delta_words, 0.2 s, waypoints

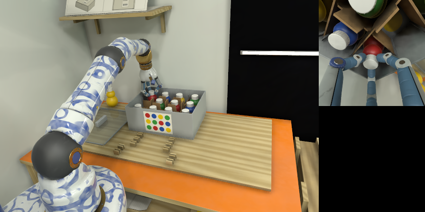R -88 488 1125, 4 97 23, -98 -1 21, 27, tips 0 -22 147, 16 10 146, -20 11 147. Base. Camera 617, -4 45 89, 100 9 0

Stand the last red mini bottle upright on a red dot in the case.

R down 2 tipaway 0 close 15t500511496i489494495m512493495
